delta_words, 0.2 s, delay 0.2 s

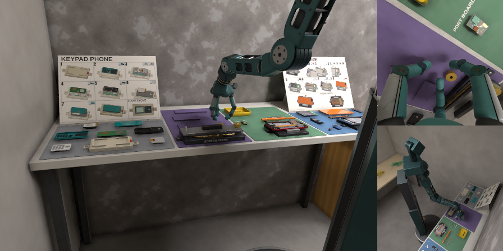R 149 357 1047, 0 100 0, 26 0 -97, 43, tips 0 -30 153, 27 15 153, -26 15 153. Base. Camera 1198, 1 36 93, 100 -3 0

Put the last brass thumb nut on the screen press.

R left 2 down 17 near 44 ccw 1 open 1t500500500i500500500m500500500 B500500500
